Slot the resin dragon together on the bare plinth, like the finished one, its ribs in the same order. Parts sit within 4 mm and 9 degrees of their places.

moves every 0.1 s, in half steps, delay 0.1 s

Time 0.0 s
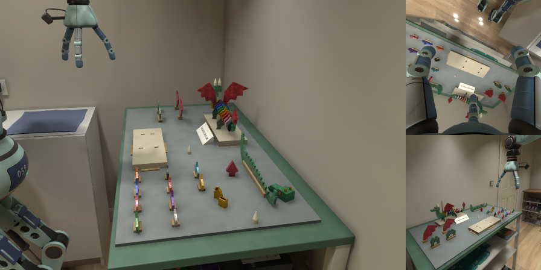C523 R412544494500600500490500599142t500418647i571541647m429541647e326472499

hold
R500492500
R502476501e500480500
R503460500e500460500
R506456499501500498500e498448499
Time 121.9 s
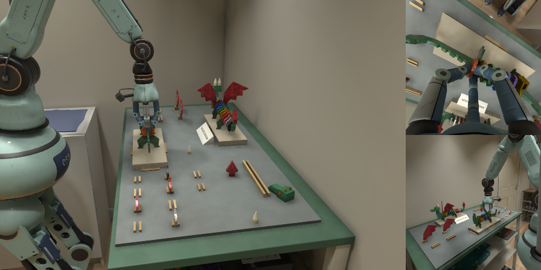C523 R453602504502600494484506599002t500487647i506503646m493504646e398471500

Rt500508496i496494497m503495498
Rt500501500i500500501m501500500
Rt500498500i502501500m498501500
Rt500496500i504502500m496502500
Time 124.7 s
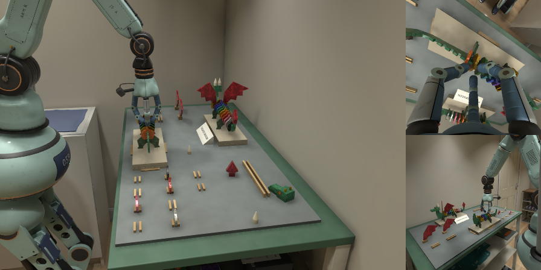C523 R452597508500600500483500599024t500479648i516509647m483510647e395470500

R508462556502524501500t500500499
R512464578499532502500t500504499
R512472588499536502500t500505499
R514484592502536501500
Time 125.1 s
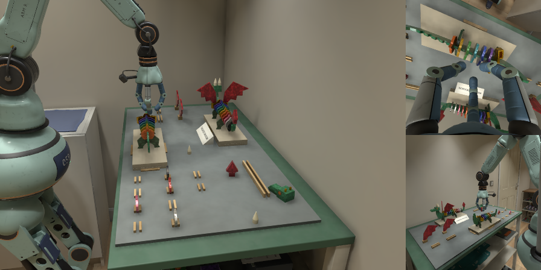C523 R454589521499600499502501600029t500476647i519511646m481511647e393469503

R514494595502536501500
R513500597502536501500
R514500599502538501500
R512500598502538501500
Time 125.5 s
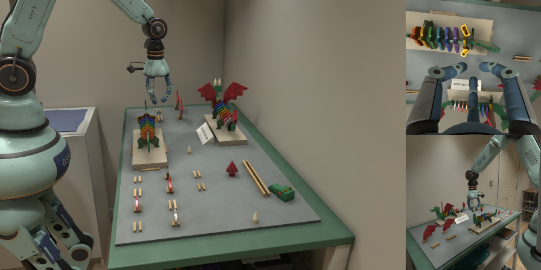C523 R457588541498600500529501596028t500478647i519511646m481511647e396471510

R513500597503536500500
R513502597504536501500
R515502598504536501500
R515502598502536501500
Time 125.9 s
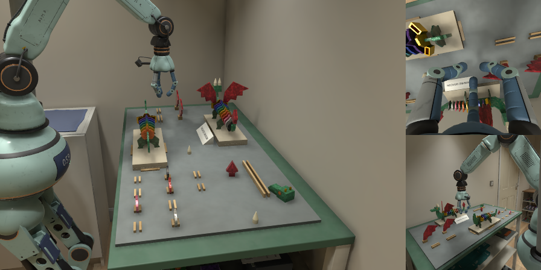C523 R460588563498600501554500584028t500478647i519511646m481511647e402477520

R513502597502538501500
R513504594503538500500
R513508594503536500500
R513512597502536501500
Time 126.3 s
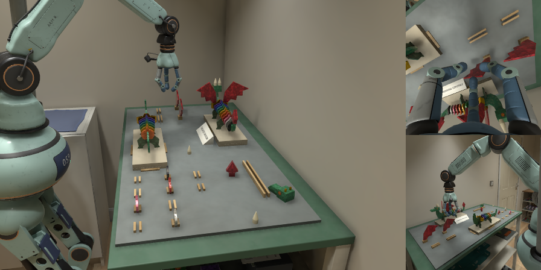C523 R464589584498600502575500566028t500478647i519511646m481511647e406484531

R514516595503536500500
R513520594503536500500
R513522594503536500500
R512522591503536500500
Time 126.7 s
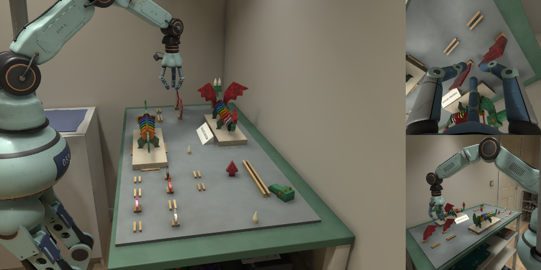C523 R467592605498600503590501543028t500478647i519511646m481511647e411496543

R513522584503534500500
R509520572503528500500
R507514548501518498500
R503506527501510498500
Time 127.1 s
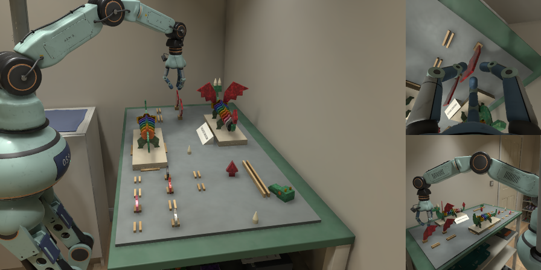C523 R469597622499600504598500521028t500478647i519511646m481511647e414511555

R501502508
hold
hold
R502500501
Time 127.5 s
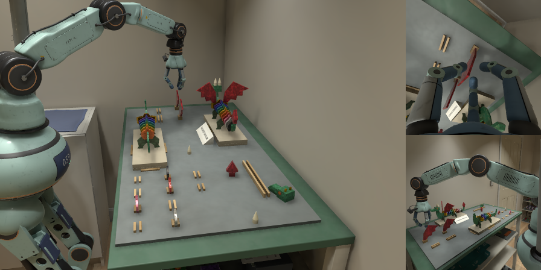C523 R469597624499600505598500518028t500478647i519511646m481511647e414515557

hold
hold
hold
R500516500502500501500
R502534501502500504500
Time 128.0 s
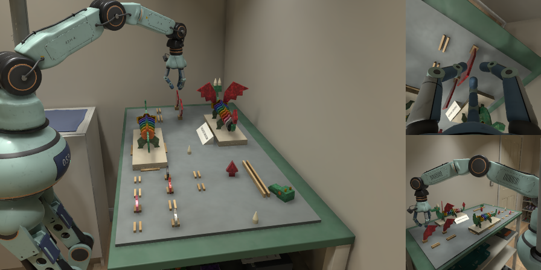C523 R470597624499600505598500518028t500478647i519511646m481511647e414515557

R502546501
R502546501
R500548503
R500546503
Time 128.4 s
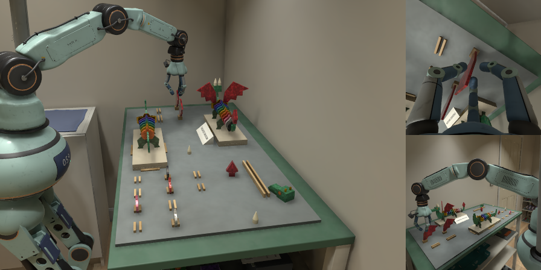C523 R470606624498600505598501518028t500478647i519511646m481511647e416519558

R499544502
R499534502
R499520502
hold
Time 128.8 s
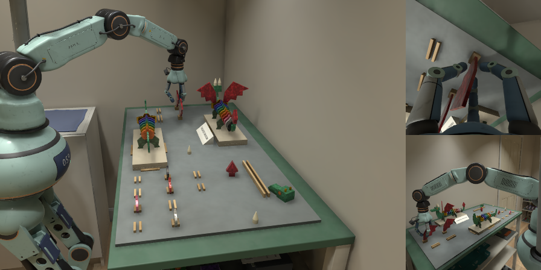C523 R470615624498600505598501518028t500478647i519511646m481511647e417524559

hold
Rt500506500i496498500m505497500
hold
Rt500506500i496498500m505497500
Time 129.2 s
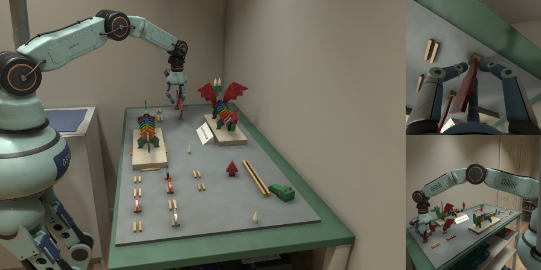C523 R470616625498600506598501518024t500481647i518510647m483510647e417524559

Rt500506499i496498500m505497499
Rt500506500i496498500m505497500
Rt500506500i496498500m505497500
Rt500499500i496497500m500499500
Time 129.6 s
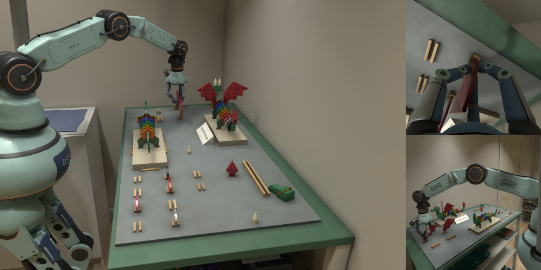C523 R470616625498600506598501518012t500488647i513508647m488507647e417524559

Rt500499499i495497500m499500499
Ri495496500
Ri495496499
Ri498498499m501499500
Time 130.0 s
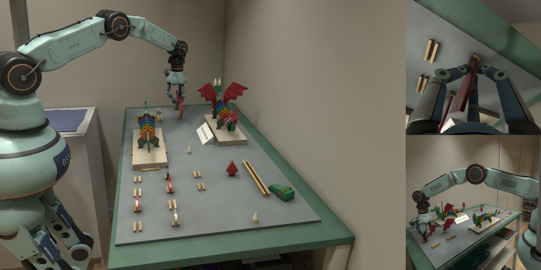C523 R470616625498600506598501518010t500486647i509506648m488507646e417524559

Rt500507497i494496496m507496497
Rt500511494i489493492m512493493
Rt500513493i486491490m514492491
Ri489490492m510493494
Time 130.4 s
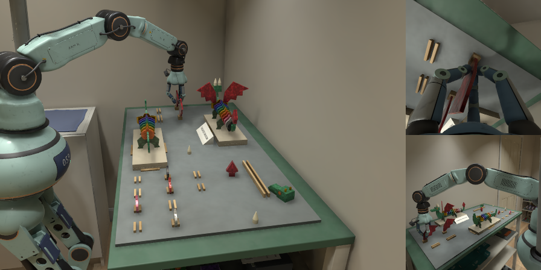C523 R470616625498600506598501518004t500488646i506505645m493506644e417524559

Rm508493495
R500496500
R500482500i490490493m508492495
R501466496
R497456480500494500500
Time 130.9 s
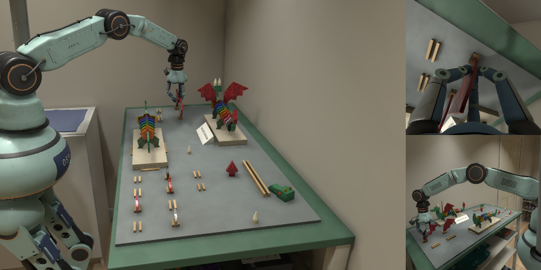C523 R470613625498600506598501518003t500488646i505505645m493505645e417523559

R494452461500484500500
R493444442498476499500i491489492
R490438426497472500500
R489440417496470502500
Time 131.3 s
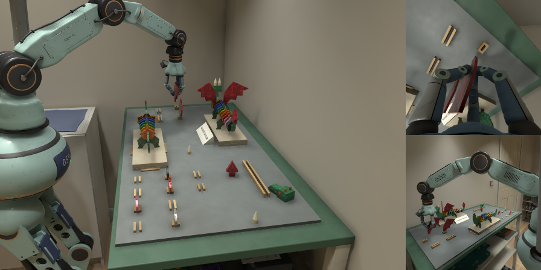C523 R468602615498600505595501531003t500488646i505505645m493505645e415511553

R488444412496468502500i488492491m510494493
R486452408497466500500
R487462403497466500500
R488474399496466499500
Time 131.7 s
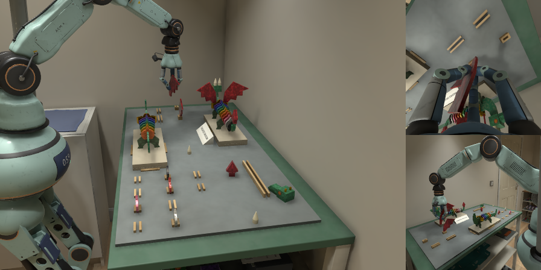C523 R465591596497600503585501553002t500488646i505505645m493505644e411494541

R486484398494468501500
R486494398494468501500
R486498395496468499500
R486500395497468500500
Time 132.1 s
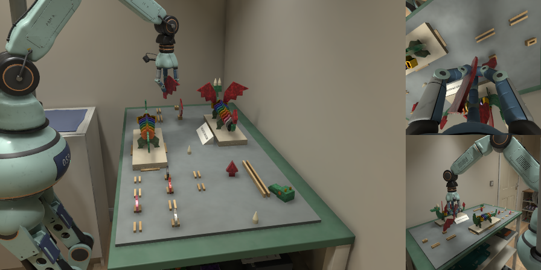C523 R462588573497600500569502572002t500488646i505505645m493505644e406483528

R486500395497468500500
R486500398496470499500
R486500398496470499500
R487500403496470499500
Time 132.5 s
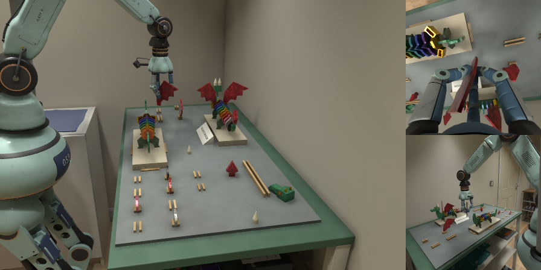C523 R459588550498600498551503586002t500488646i505505645m493505644e400475517

R488498412497472498500
R491498434498480499500
R495500459497488500500
R497500480497494500500
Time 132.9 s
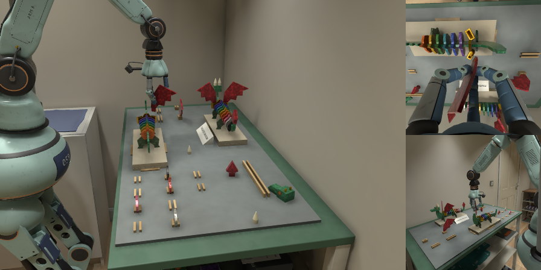C523 R456588534499600497535503594002t500488646i505505645m493505644e395471509

hold
R500500500
hold
hold
R499508502498502499500
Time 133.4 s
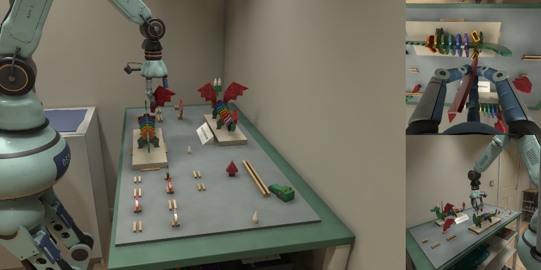C523 R456588532499600496533504594002t500488646i505505645m493505644e395470508

R499516502495502496500i489491492
R499518502
R500514500
R501512498499500502500
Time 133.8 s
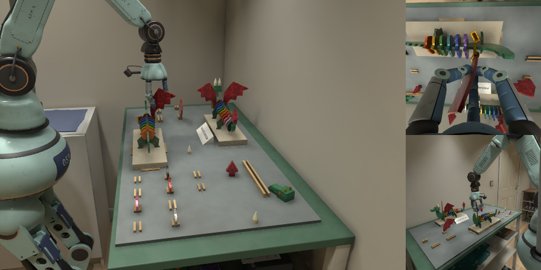C523 R456591532500600494534506594002t500488646i505505645m493505644e396471509

R503510500498500506500
R506510502498500509500
R508510503498500513500
R509510502498500513500
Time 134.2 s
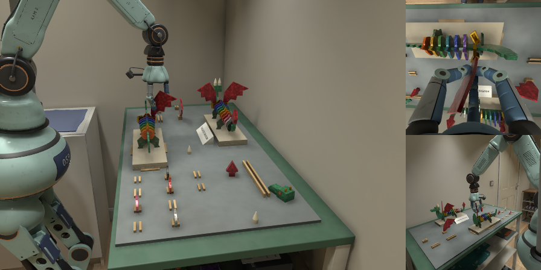C523 R457593532495600493533509594002t500488646i505505645m493505644e399473511

R507512500497500510500
R504512501500500507500
R500514500499500504500
R498514499
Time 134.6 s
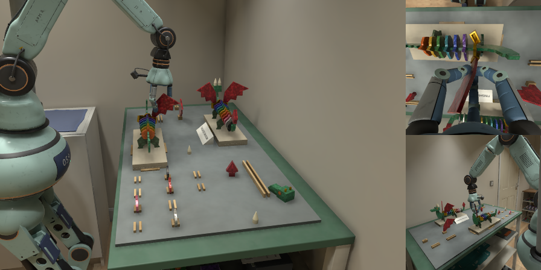C523 R458595533488599491533512594002t500488646i505505645m493505644e404476512

R497514500
hold
hold
hold
hold
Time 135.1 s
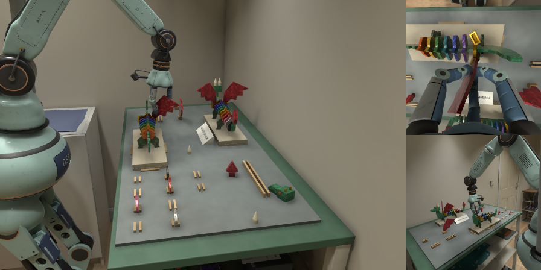C523 R458597533488599491533513594002t500488646i505505645m493505644e406477513

hold
Rt500506497i495495496m505497497
Rt500501500i499500500m501500500
Rt500498500i502501500m498501500
Rt500496500i504502500m496502500
Rt500491499i510505500m492504500
Rt500490500i513505501m492504501
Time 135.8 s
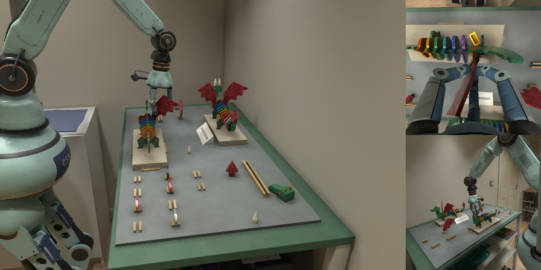C523 R457597533487599491533513594009t500485646i507507645m491507644e406477513

Rt500495501i510504502m493503502
R500500500m495502502
R503492500i502500501
R504474501
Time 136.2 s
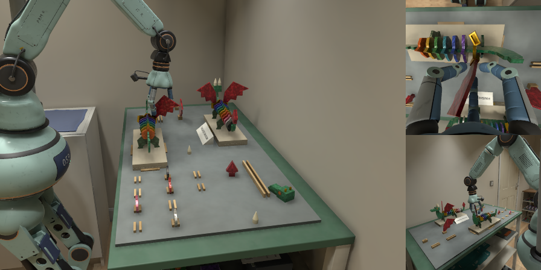C523 R457597533488599491533513594027t500478647i518511647m483511646e406477513

R506458502
R507450500m499500500
R509446502
R509444504
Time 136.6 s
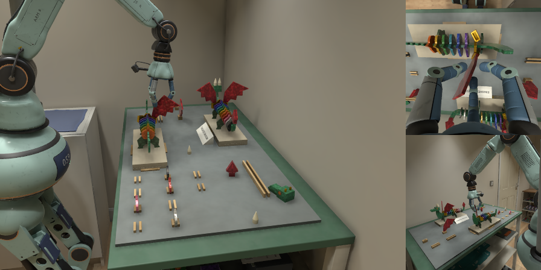C523 R459588533488599491533512594028t500478647i519511647m481511646e403475511

R509454512500504500500
R512472524501512498500
R515492541503522500500
R517508555503530500500
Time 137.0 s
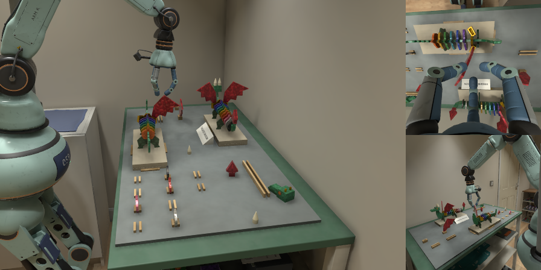C523 R461580537488599492538512592028t500478647i519511647m481511646e400473511

R518518563502536497500
R517522567504536495500
R517522567504536495500
R517524567504536495500
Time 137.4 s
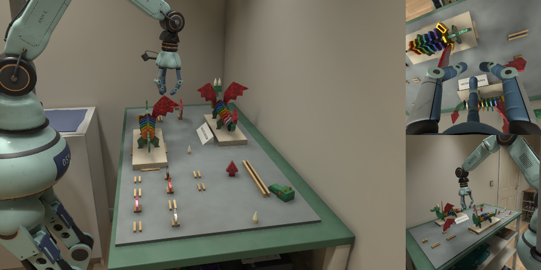C523 R465583551489599497561509579028t500478647i519511647m481511646e405478516

R517524567505536496500
R517522567504536495500
R517522565504536495500
R517522565504536495500
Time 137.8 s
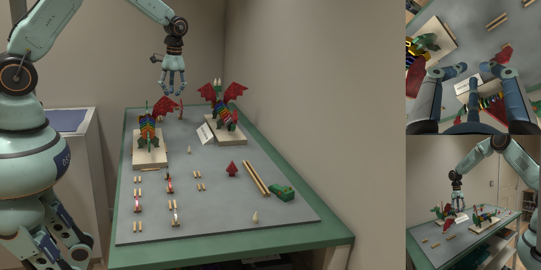C523 R469588565492600501580506559028t500478647i519511647m481511646e410483523

R517522567502536494500
R517522567502536494500
R516522566501536496500
R517520562501534496500
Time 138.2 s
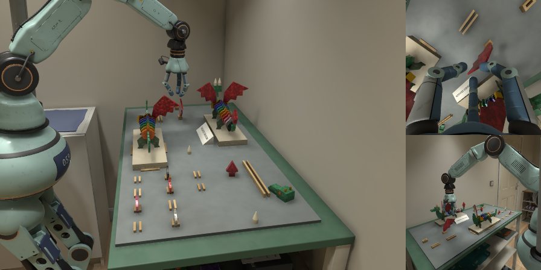C523 R473593580496600504594502535028t500478647i519511647m481511646e413489531

R513518549501526496500
R507516530502516497500
R504512515501508498500
hold
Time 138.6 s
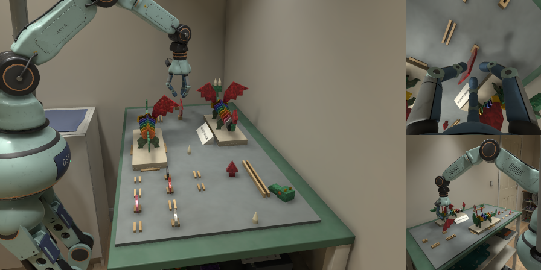C523 R476597589499600504598500519028t500478647i519511647m481511646e416496537

hold
hold
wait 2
R502516501502500501500
R502534501504500501500
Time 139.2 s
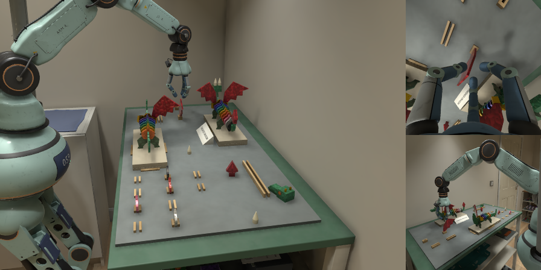C523 R476597589499600504598500519028t500478647i519511647m481511646e416496538

R502544501
R500546500502500501500
R499548502
R500548503
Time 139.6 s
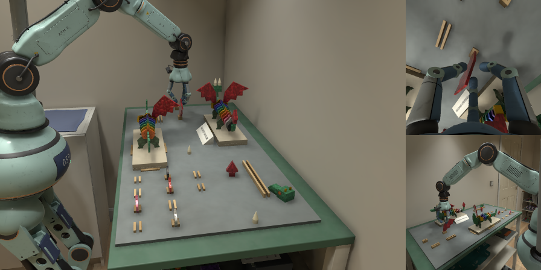C523 R476606590498600506598501518028t500478647i519511647m481511646e418500539

R499544502
R499534502
R500520500
hold
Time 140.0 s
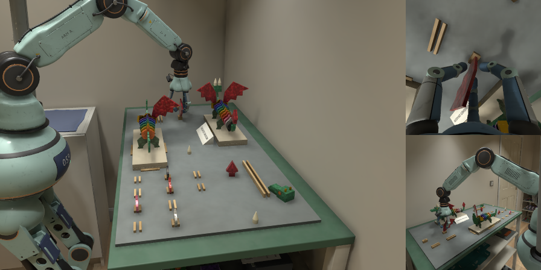C523 R476615590498600506598501518028t500478647i519511647m481511646e421504541

R500500500
Rt500505500i495497500m504498500
hold
Rt500505500i495497500m504498500
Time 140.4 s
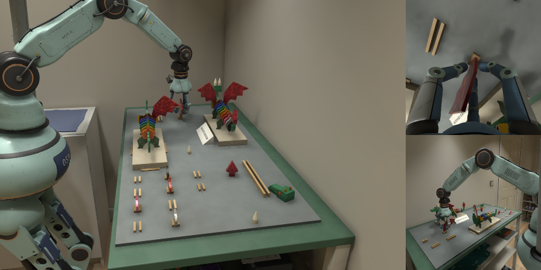C523 R476616590498600507598501518024t500481647i517510647m483510646e421505541

Rt500505500i495497500m504497500
Rt500505500i495497500m504497500
Rt500505500i495497500m504497500
Ri494497499m504498500
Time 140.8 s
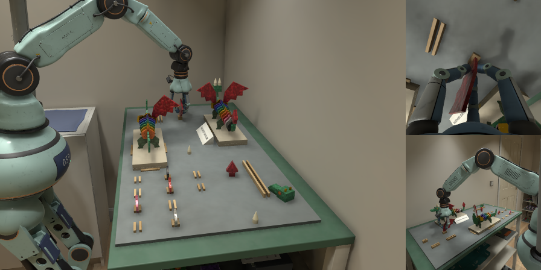C523 R476616590498600507598501518012t500486647i512507647m487507647e421505541

Rt500500499i494496499m505498500
Ri494496499m500500499
Rt500504498i497497498m502498498
Rt500509496i492495494m507495495
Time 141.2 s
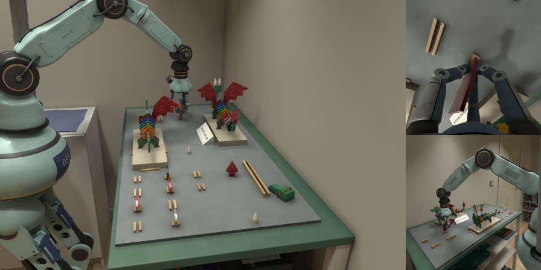C523 R476616590498600507598501518007t500486647i507505648m490506646e421505541

Rt500514495i488492491m513492493
Rt500514494i486490490m514492492
Ri488490491m512492493
R500496500t500513493
R500482500
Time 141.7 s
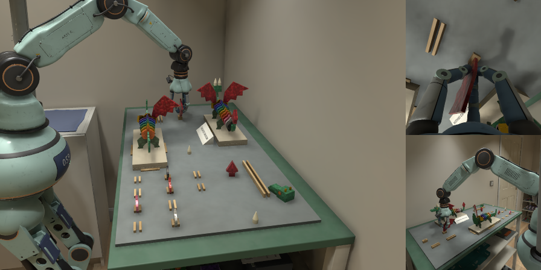C523 R476616590498600507598501518003t500488647i505505646m493505645e421505541

R500464497500502500500
R494446488498508499500
R486436475496516502500
R480422463495526504500
